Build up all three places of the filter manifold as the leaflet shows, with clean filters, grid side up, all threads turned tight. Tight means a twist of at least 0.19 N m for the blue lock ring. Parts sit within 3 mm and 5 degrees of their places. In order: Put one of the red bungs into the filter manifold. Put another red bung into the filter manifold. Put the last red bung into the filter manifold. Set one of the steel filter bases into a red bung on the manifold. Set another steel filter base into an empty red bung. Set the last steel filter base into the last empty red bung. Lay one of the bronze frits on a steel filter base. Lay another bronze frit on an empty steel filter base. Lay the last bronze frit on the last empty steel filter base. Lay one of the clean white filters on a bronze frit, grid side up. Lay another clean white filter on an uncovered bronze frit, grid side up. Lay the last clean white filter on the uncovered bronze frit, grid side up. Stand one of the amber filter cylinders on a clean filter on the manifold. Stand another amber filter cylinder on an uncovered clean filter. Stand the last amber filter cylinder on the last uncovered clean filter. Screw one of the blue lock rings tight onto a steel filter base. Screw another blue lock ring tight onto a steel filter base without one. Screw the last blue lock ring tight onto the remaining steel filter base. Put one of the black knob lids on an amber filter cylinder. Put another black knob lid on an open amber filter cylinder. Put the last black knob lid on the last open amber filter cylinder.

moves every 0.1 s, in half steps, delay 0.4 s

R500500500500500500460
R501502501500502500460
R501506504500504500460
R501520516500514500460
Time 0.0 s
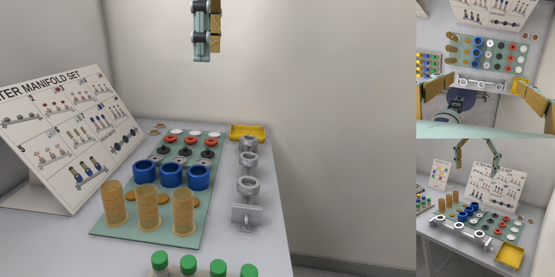C525 R499517398500600500514500599176e578363343

R501538527500528500460
R504556541500542500460
R504572552500554500460
R505580559501560501460
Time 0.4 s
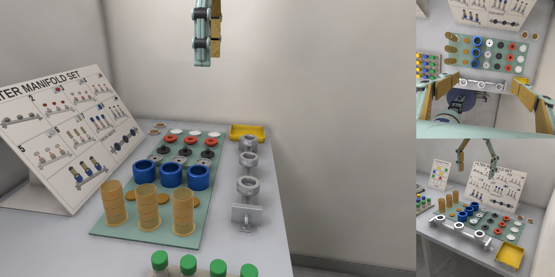C525 R499519400500600500519500598139e577364345

R507584561501560501464
R508582559501560501500
R504584561503562500500
R505584559503562500500
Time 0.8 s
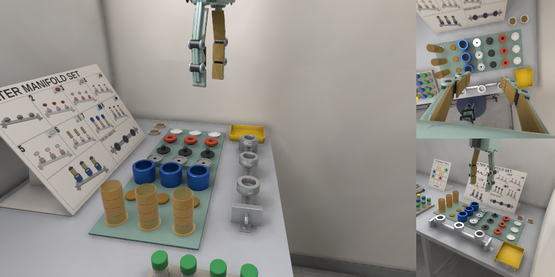C525 R500533410501600499554500584081e571372355

R505584557504562501500
R505584557504560501500
R504586555504560501500
R504584550504558501500
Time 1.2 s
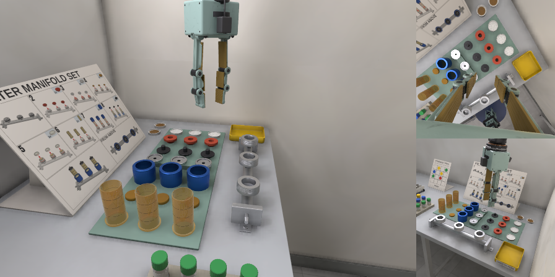C525 R501551423501600498586500551060e563384369

R504576544504552501500
R503560531504540501500
R503542517504526501500
R501524507504512501500
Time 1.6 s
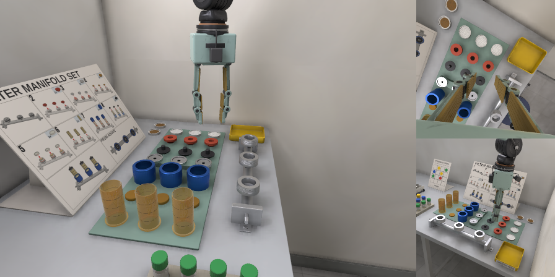C525 R502570434501600498600499509060e558396381

R500512503
R499504501501500501500
hold
R500500500
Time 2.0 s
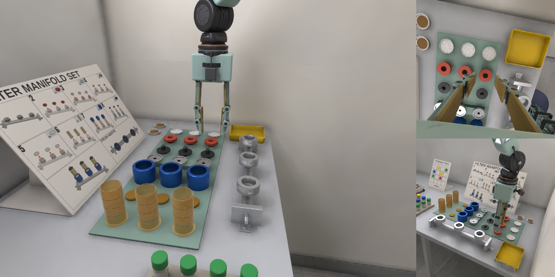C525 R503580439500600499599500487060e555403387

hold
hold
hold
R499508499
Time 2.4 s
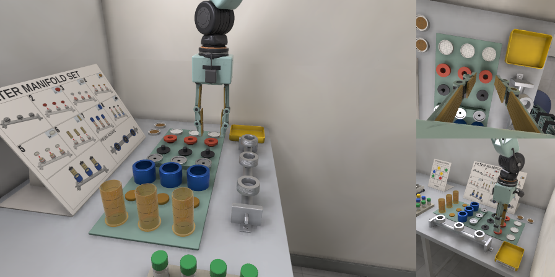C525 R503580439500600500599500487060e555403387

R499516499
R499524499
R500526500
R500522500
R500514500
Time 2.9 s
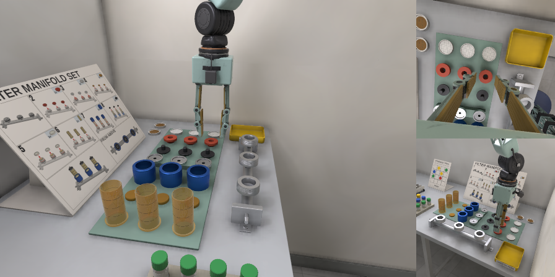C525 R502582439500600500599500487060e554404387

hold
R500502500
hold
hold
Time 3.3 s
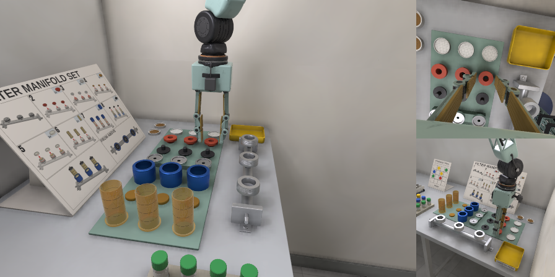C525 R503586439500600500599500487060e553407389

R500500500500500500484
hold
hold
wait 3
R500498500500500500495
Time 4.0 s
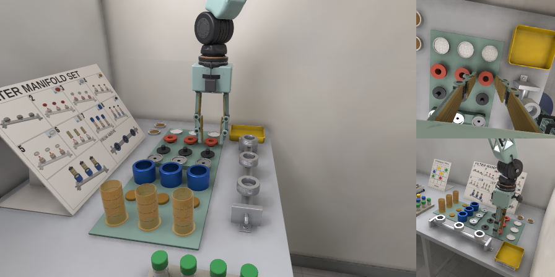C525 R502587439500600500599500487054e553407389

R500494500
R501484499
R507462496
R516442490
R537428478
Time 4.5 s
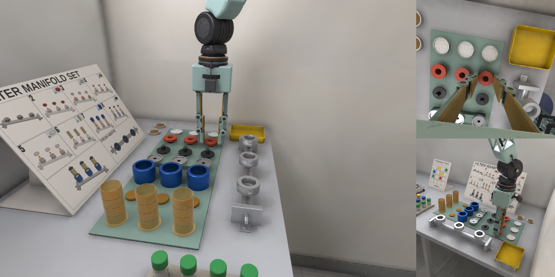C525 R502586439500600500599500487047e553407389

R558428465
R575440454
R582458450
R584480448
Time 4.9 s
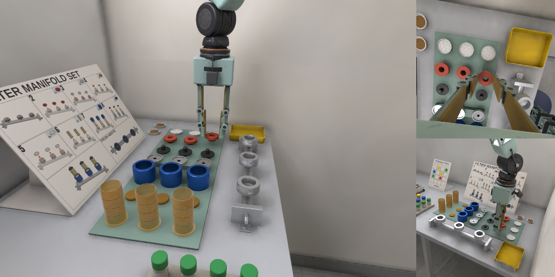C525 R505577437499600501599501487047e559398384

R577492452
R557506464
R535514479
R516516490
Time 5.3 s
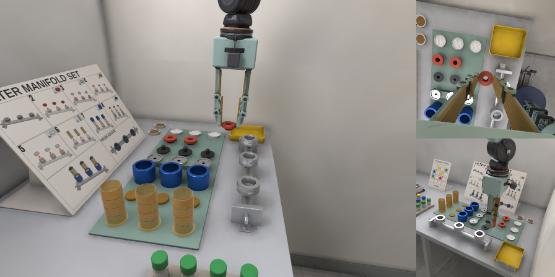C525 R521566428498600502599502487047e571384376

R506510497
R501504499
hold
hold
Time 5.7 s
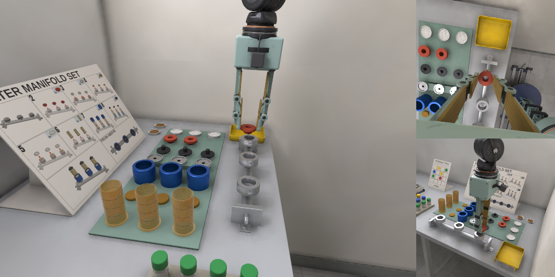C525 R532567421499600501599501487047e574381376

hold
R500506500
R500512500
R500518500
R500520500
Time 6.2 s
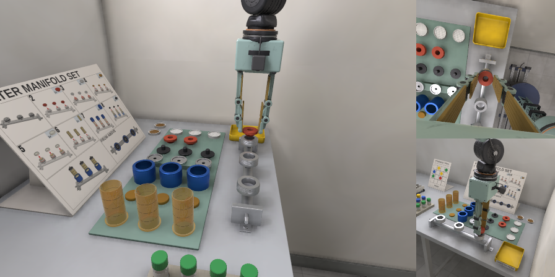C525 R532568421500600500599500487047e573382376

R500516500
R500510500
hold
R500502500
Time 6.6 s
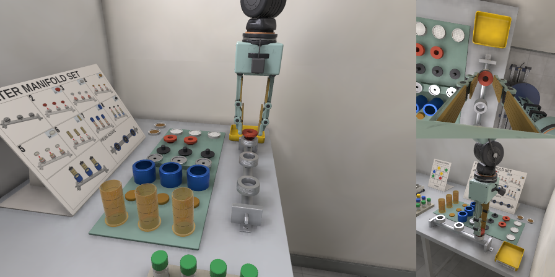C525 R532571421500600500599500487047e572384378

hold
hold
R500500500500500500513
hold
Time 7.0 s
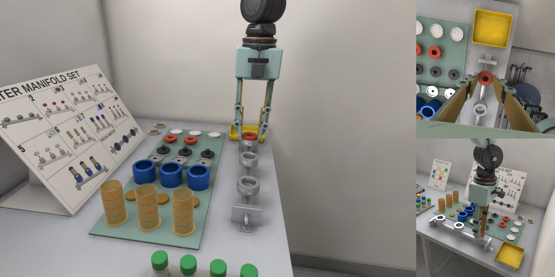C525 R532573421500600500599500487047e571385379

hold
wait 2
R500494500
R496486501
R479476510
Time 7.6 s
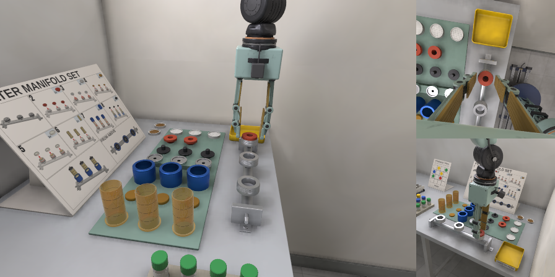C525 R532573421500600500599500487060e571385379

R455472520
R428480532
R409492542
R399504546
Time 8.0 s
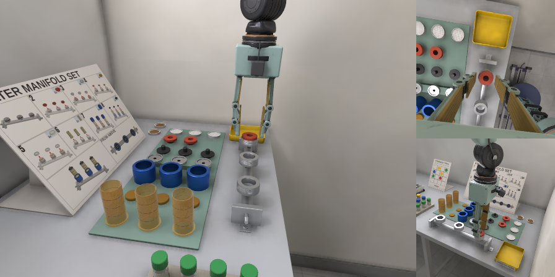C525 R531570422499600500599501487060e572384377

R396510546
R396518546
R399528543
R409538539
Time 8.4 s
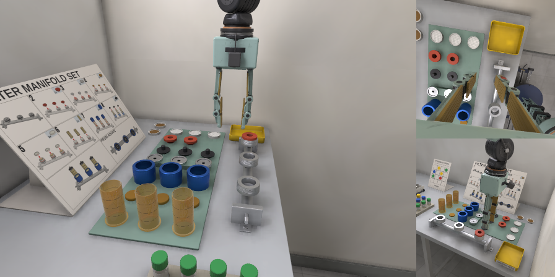C525 R513567429501600499599499487060e564390378

R425544535
R448544524
R473536513
R489522506
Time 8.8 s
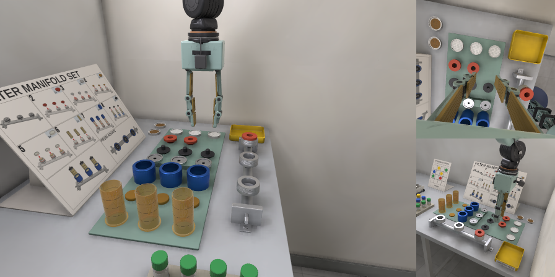C525 R492572438502600499599498487060e551404383

R499512501
hold
hold
R500500500
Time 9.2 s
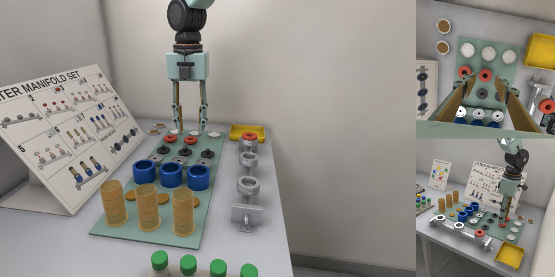C525 R484580442501600499599499487060e546412386

hold
R500502500
R500508500
R500516500
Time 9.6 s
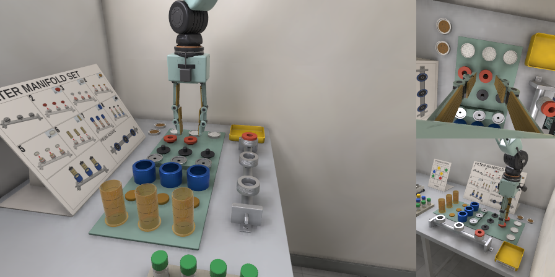C525 R484580441500600500599500487060e546411386

R499524501
R499526501
R499522501
R500514500
hold
